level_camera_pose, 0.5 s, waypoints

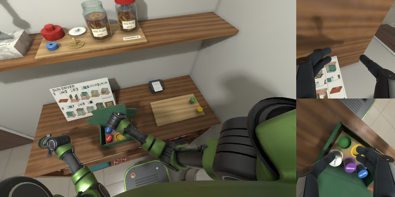R -157 825 286, -8 99 -11, -56 -13 -82, 48, tips 0 -33 145, 12 32 146, -12 32 146. L -630 800 210, -45 82 35, -89 -38 -25, 66, tips 0 42 145, 12 -41 147, -12 -41 147. Base. Camera 939, 0 83 56, 100 0 0
R461706322492599489444487418048t500500500i500500500m500500500 L342700303455582535411462475066t500500500i500500500m500500500 B500500500

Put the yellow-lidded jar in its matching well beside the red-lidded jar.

R515706339492599491432488428049m500501500 L342700303455582535411462475067
